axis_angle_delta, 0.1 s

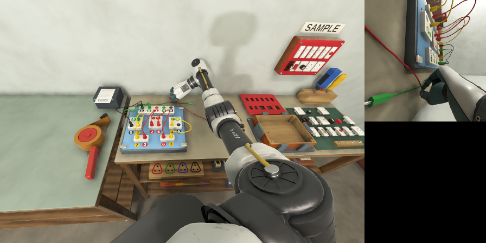R 605 -421 31, 59 16 -79, -20 98 5, 0, tips 15 39 124, 16 55 125, 7 44 68, -10 41 60, -22 41 55. Base. Head -38 46. Camera 96 -55 578, 48 -42 -77, -61 -79 5

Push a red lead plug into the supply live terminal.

position: 0.1 0.0 0.9; thumb: 0.0 0.2 0.0; index: 0.1 -0.3 -0.1; middle: 0.0 0.0 0.0; ring: 0.0 0.0 0.0; little: 0.0 0.0 0.0
base: 0.0 0.0 0.0
